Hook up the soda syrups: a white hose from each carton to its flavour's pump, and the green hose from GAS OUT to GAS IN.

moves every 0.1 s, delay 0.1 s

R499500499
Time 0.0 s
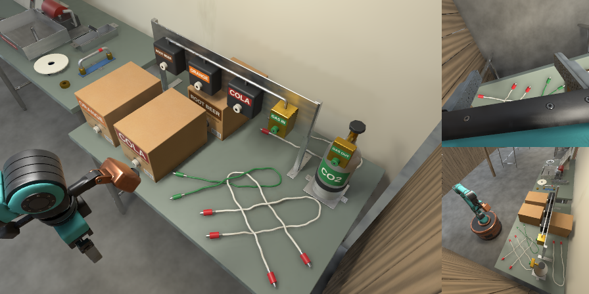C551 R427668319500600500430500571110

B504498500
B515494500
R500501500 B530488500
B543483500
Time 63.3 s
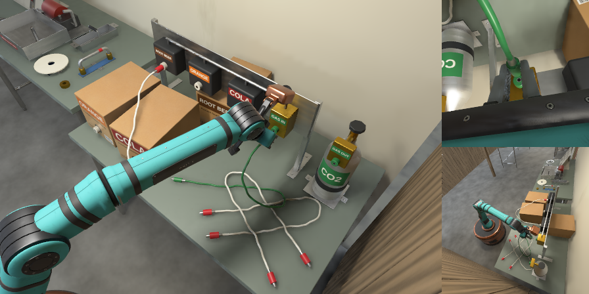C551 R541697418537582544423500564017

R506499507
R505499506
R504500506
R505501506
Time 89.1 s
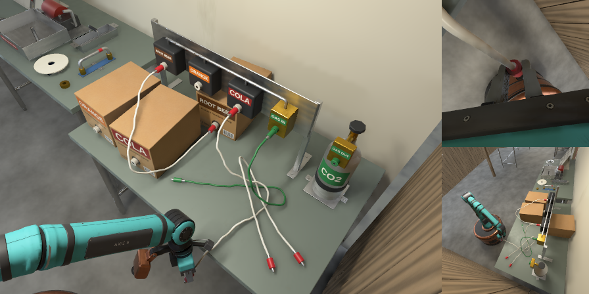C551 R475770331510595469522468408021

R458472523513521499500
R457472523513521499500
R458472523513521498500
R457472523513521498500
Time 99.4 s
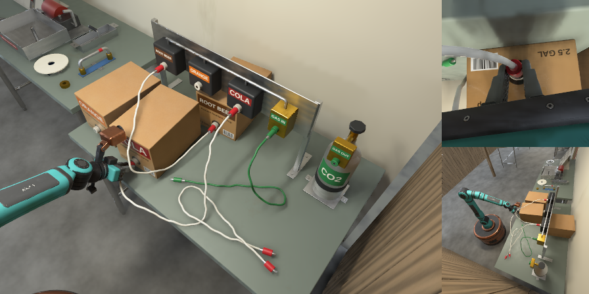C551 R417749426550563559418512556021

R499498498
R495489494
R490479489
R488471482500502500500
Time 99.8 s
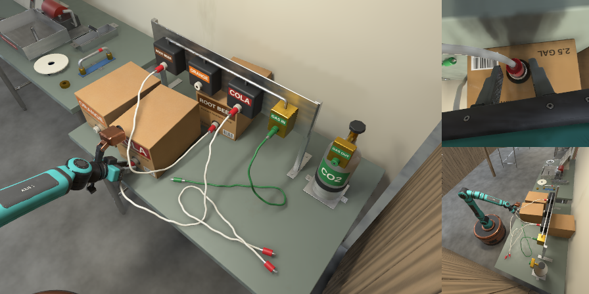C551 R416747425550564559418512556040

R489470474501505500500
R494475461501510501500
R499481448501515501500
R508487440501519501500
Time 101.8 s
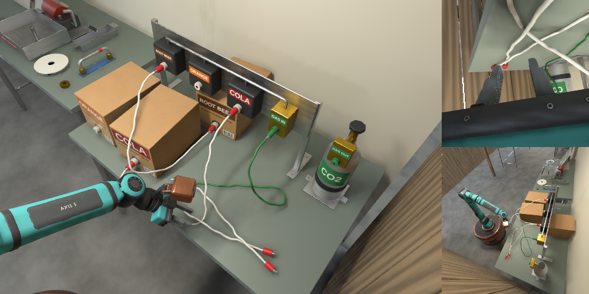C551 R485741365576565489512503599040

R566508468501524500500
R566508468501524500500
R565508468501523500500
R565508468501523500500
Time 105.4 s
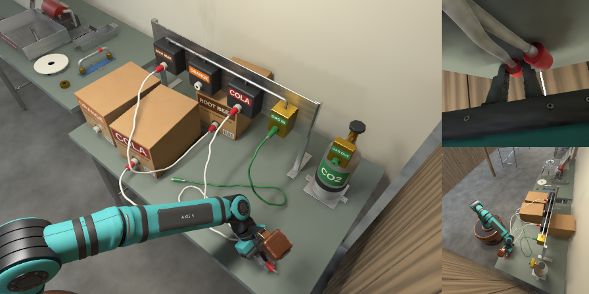C551 R544758334552567447572500570021

R495474504
R490459509500497499500
R486452515500495499500
R479449523500491498500
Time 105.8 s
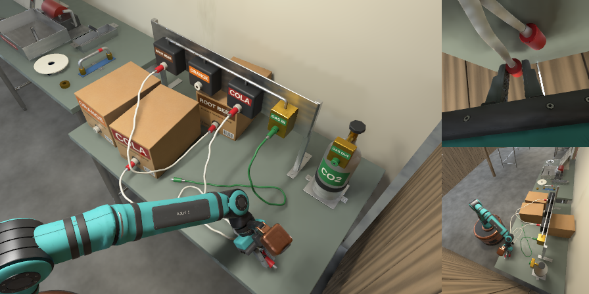C551 R542747336554567448570500572021

R474447529500489498500
R470446533500487497500
R469446535500486498500
R469446535501486498500
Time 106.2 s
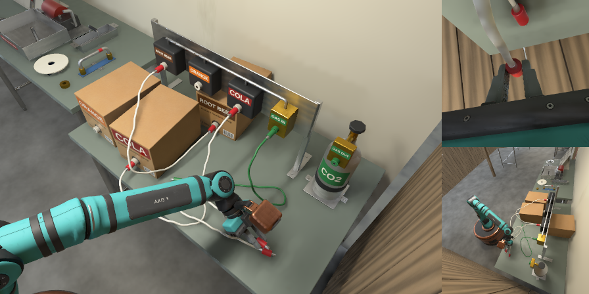C551 R533730346562565456559499581021

R469446535501486498500
R468446535501486497500
R468446535500486497500
R468447536500485498500
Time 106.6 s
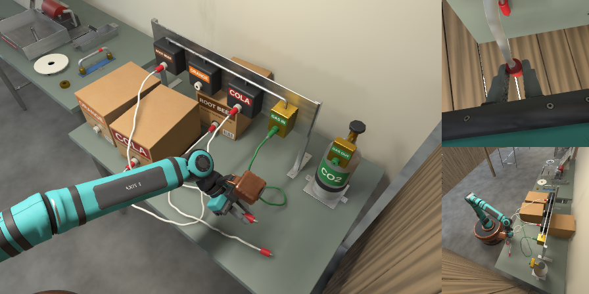C551 R523712358570563467545497589021

R469448537501485498500
R469451538501485498500
R469457540501485498500
R470463543500484498500
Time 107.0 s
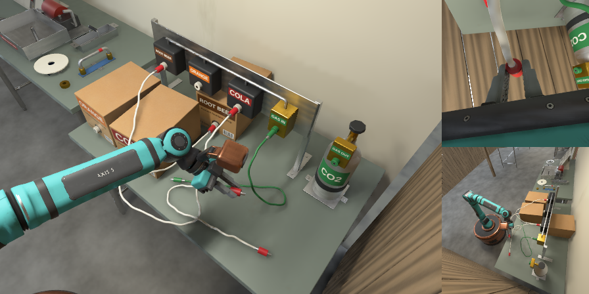C551 R512695371576562479529496595021

R471469546500483499500
R471474549500482499500
R472481551500482500500
R473487554500481500500
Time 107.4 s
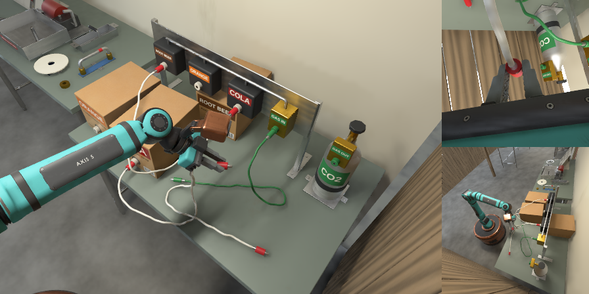C551 R503686387579561494510497599021

R474493557500480501500
R474500560500479501500
R474506563499478501500
R475512565499478501500
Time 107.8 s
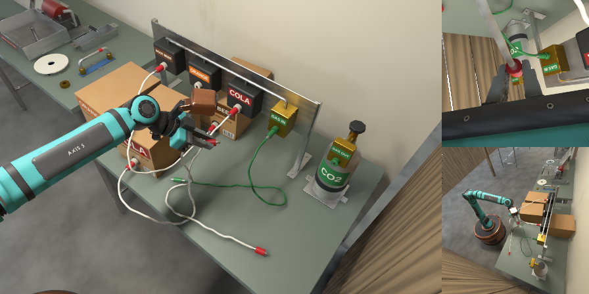C551 R494684407578561511487498599021

R475516567499478502500
R475518568499478502500
R475520569499477502500
R475520569499477502500
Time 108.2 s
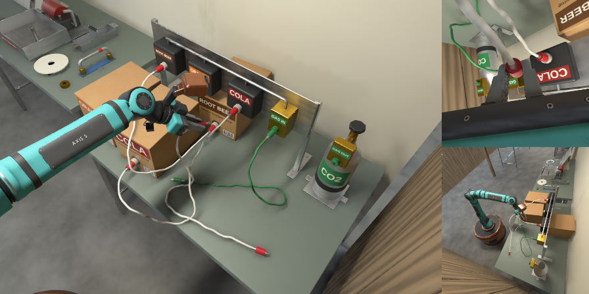C551 R486689429572563529463500593021

R475520568499477502500
R475520568499477502500
R474520567499477502500
R475520565499478502500
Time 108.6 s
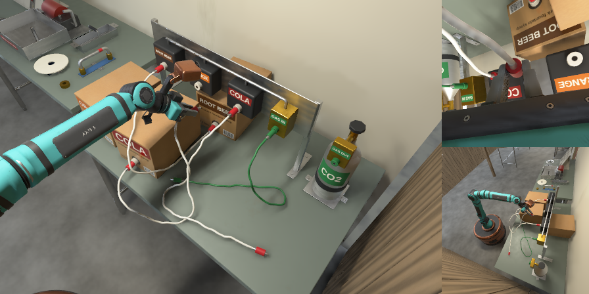C551 R478696452561565545440501580021

R477518560499480502500
R482515548499484502500
R486511535500488502500
R492506520500493501500
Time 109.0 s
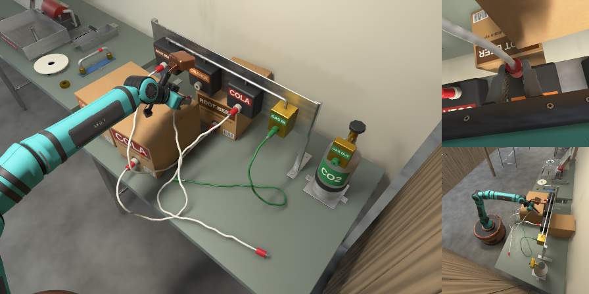C551 R471701470550567555426501567021

hold
hold
hold
hold
hold
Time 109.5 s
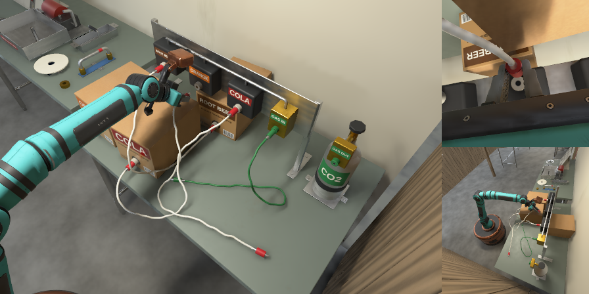C551 R471701472548567557424501564021

hold
R500500498
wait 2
R504495500499500502500
R507490503497500503500
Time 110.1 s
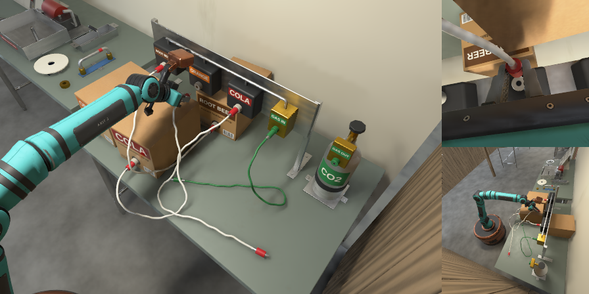C551 R471701472548567556424500564021

R511488505497499503500
R510490506497499503500
R509493507
R508495507499500501500
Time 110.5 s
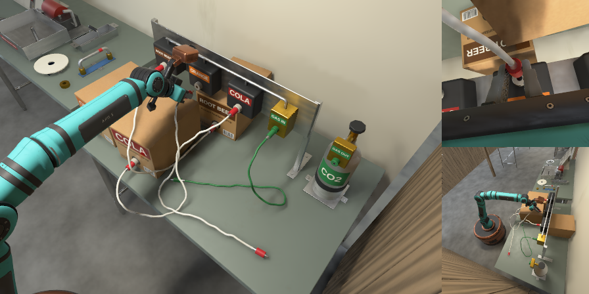C551 R474698474545571555423500564021

R507498507
R506500506
R505500505
R505499505
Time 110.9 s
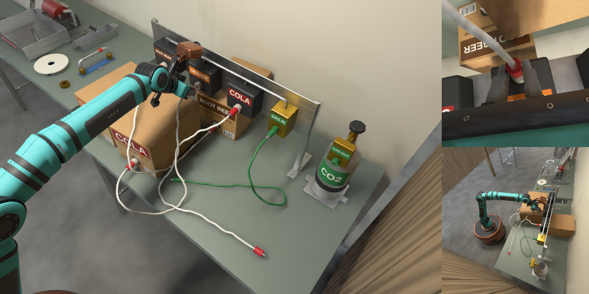C551 R476697476545571554423500564021

R505500506
R506500506
R507500507
R507500507
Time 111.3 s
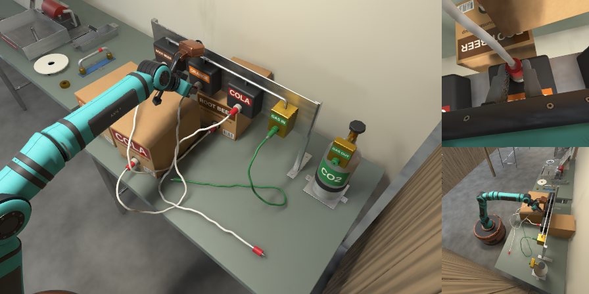C551 R478697478544572554423500564021

R507500506
R506500506
hold
hold
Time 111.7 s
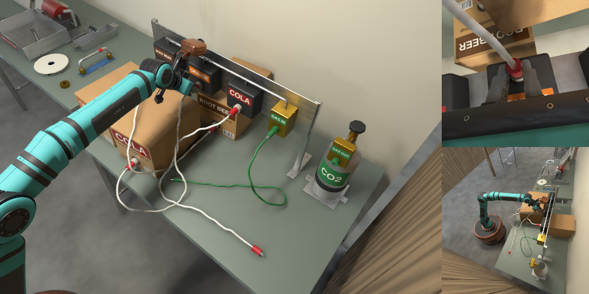C551 R479697479544572553423500564021

hold
R501500500
R499500497
hold
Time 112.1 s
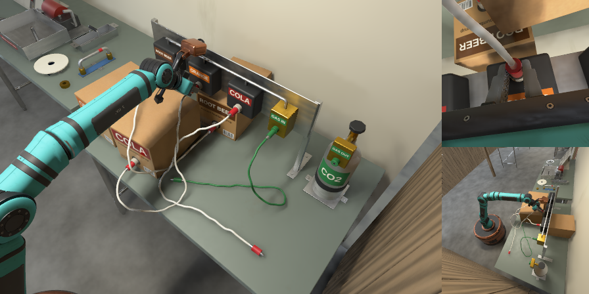C551 R479697479544572554423500564021

R499500496
hold
R499500497
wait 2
R500500498499501500519
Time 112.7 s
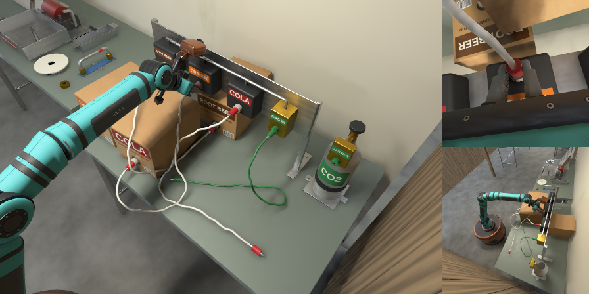C551 R479697479545571555423500564021

R500498497
R496489493
R492479488
R491473481501501500500
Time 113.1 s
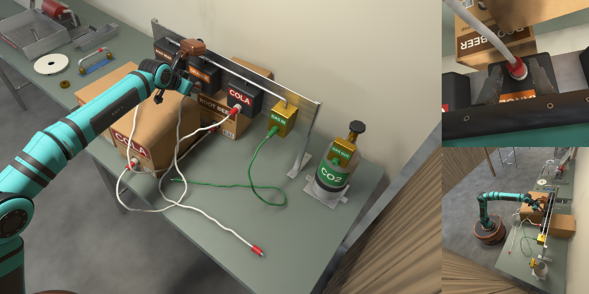C551 R478695478545571554423500564040

R495475475501503500500
R504486463501506500500
R512496452501510499500
R520506441501513499500
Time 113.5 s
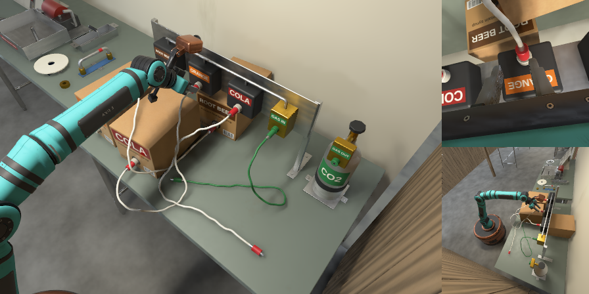C551 R478689467548571552427500568040

R523512436501515498500
R525516434500516498500
R526519434500517498500
R526522435500518498500
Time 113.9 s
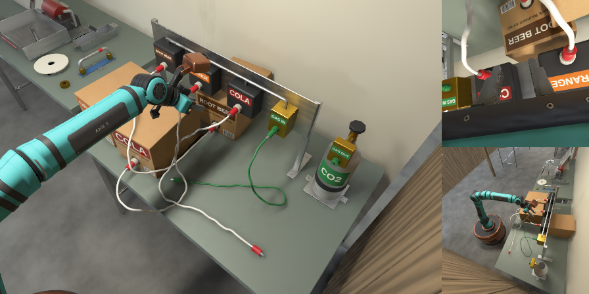C551 R486693446558569543440500580040

R527524436500520498500
R527527438500521499500
R527529439500522499500
R527532440499523499500
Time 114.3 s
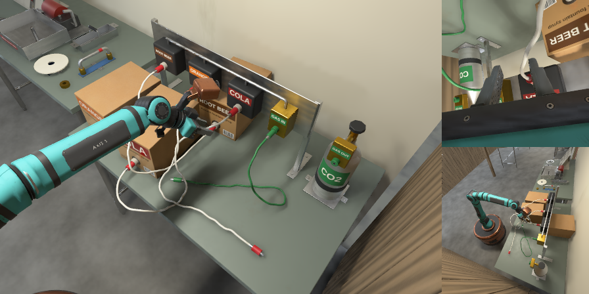C551 R495701426567568530460500592040

R527535441499524498500
R527536442499525498500
R527536442499525498500
R527536441499525499500
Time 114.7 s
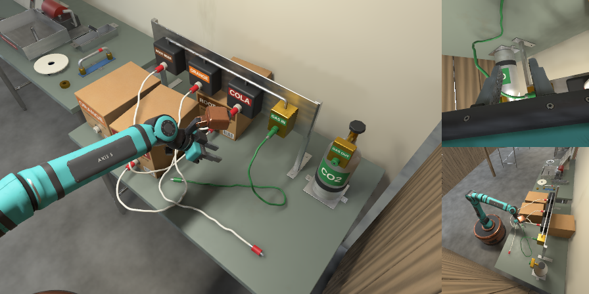C551 R504713406574567510486501599040

R527536442499525499500
R527536442499525499500
R526536442499525499500
R526536442499525499500
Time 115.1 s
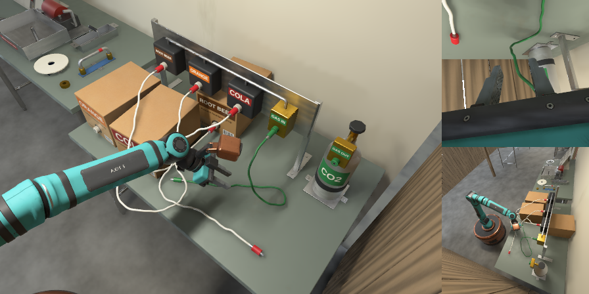C551 R513725387574566489514501599040

R525536442500525499500
R525537442500525498500
R524537443499525498500
R523535445499524499500
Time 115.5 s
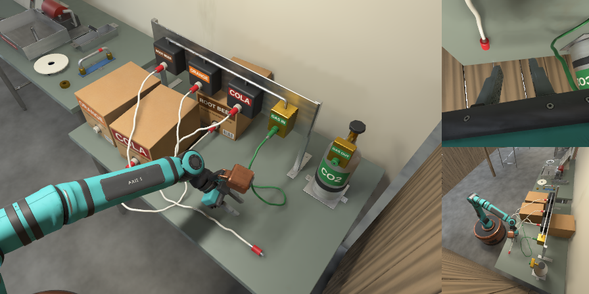C551 R522737368569565469541500591040

R521532450499522499500
R517525459499518499500
R512519470499513499500
R507511482499508500500
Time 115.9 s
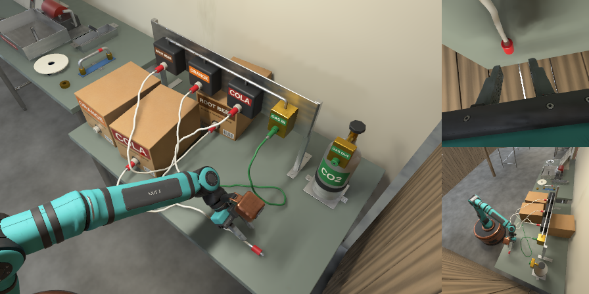C551 R528746354562564455560500580040

hold
hold
hold
hold
hold
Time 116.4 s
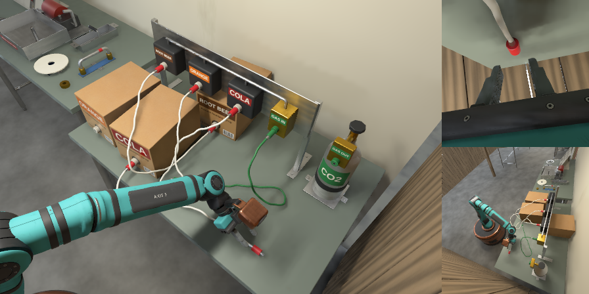C551 R529747351560564452562500578040

hold
R499500501
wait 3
R505508495500500499500
R510516490
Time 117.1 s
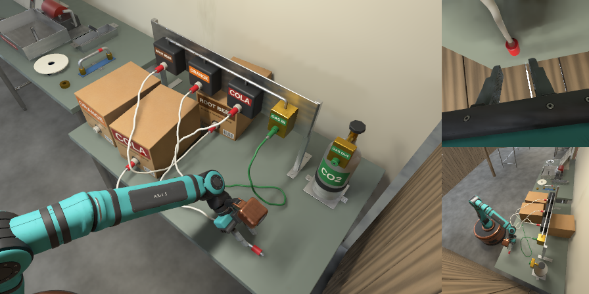C551 R529747352560564452562500578040

R514523487
R512523488500500499500
R509522491
R506519494
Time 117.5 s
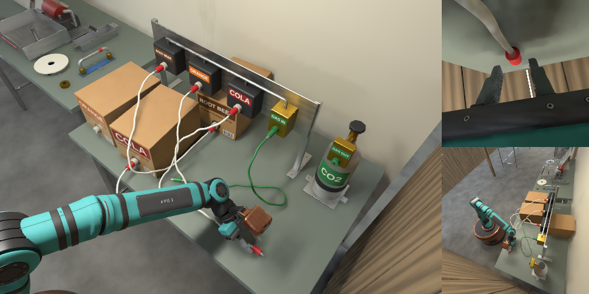C551 R533755348560564452562500578040

R504513496
hold
hold
R499501500500500500460
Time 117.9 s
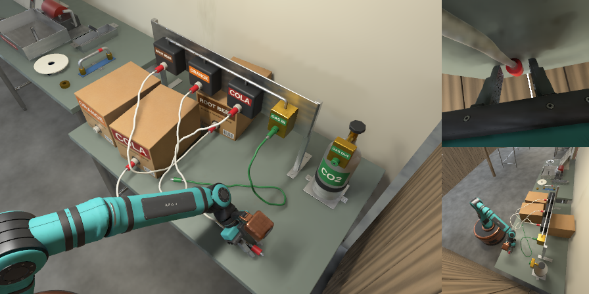C551 R535758347561563452562500578040

hold
hold
hold
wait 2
R497488501
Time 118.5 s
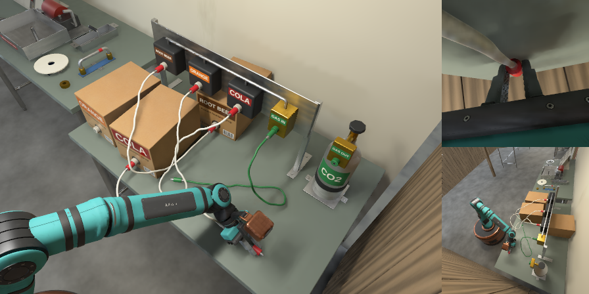C551 R534758347560563452562500578021

R493475502
R484463505500498500500
R474459509499497500500
R461460513499494500500
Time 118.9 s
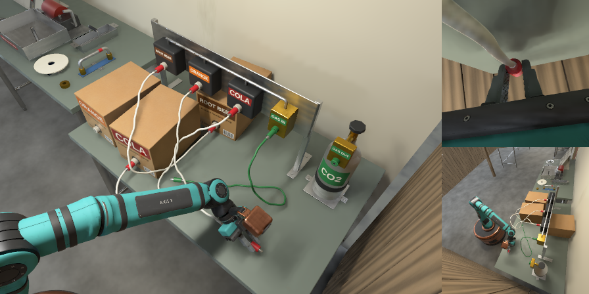C551 R530749348561563453561500579021

R451462516499493500500
R444464517499492500500
R441465518499491500500
R440466518499491500500
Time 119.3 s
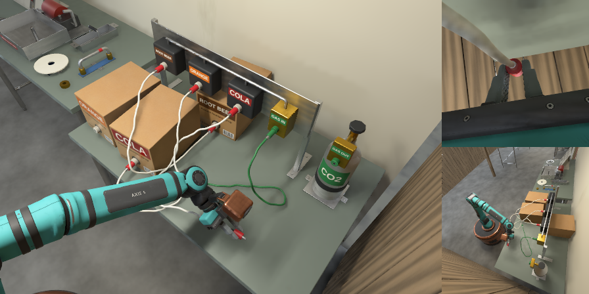C551 R514736354565562457554501584021

R440466518499491500500
R441465518499491501500
R441466517499491501500
R441465518500491501500
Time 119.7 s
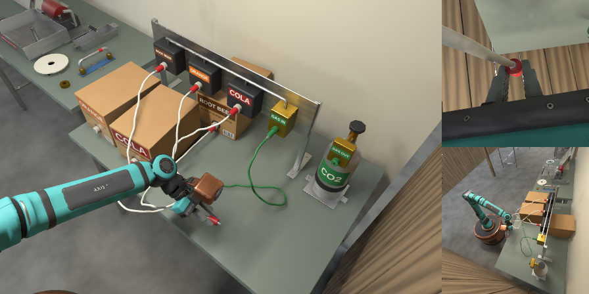C551 R494724360570562464545503589021

R441466518500491500500
R441465518499491500500
R441465518499491501500
R440465518499491501500
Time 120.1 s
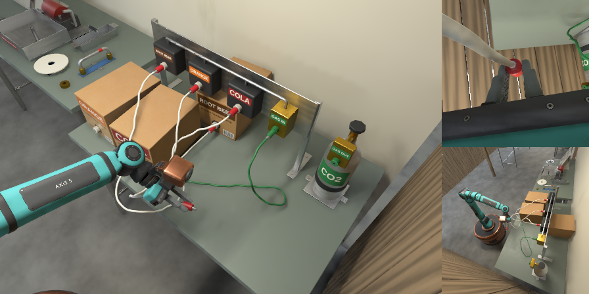C551 R474713366573561470535504594021

R440466518499491501500
R441467519499491500500
R442469519499491500500
R443473521500490501500
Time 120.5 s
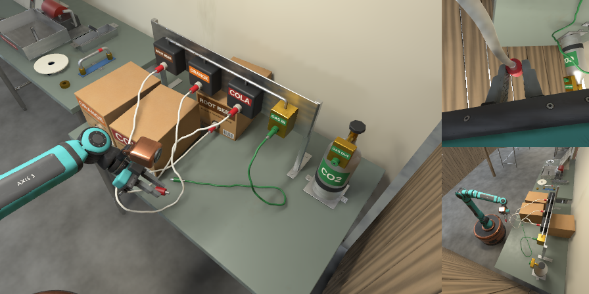C551 R455701373576561477525505597021

R444479523500490501500
R446485526500489501500
R448491529500489501500
R450498531500488501500
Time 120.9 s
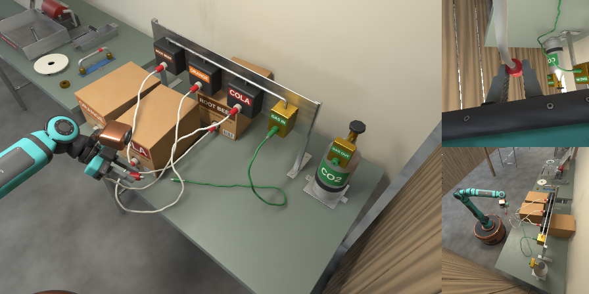C551 R437695381578561486513506599021

R451504533500487501500
R453511536500486501500
R454517539501485501500
R456524542501485502500
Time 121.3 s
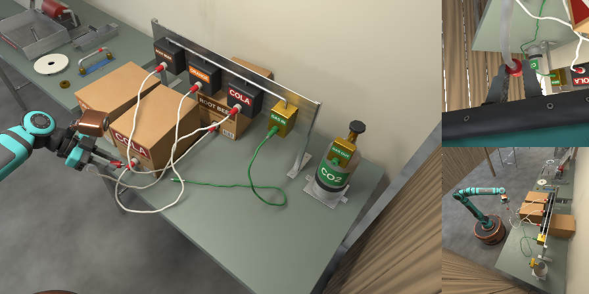C551 R421697393579562498498506600021

R457530544501484502500
R458535546501484502500
R459539547501484502500
R460541548501483502500
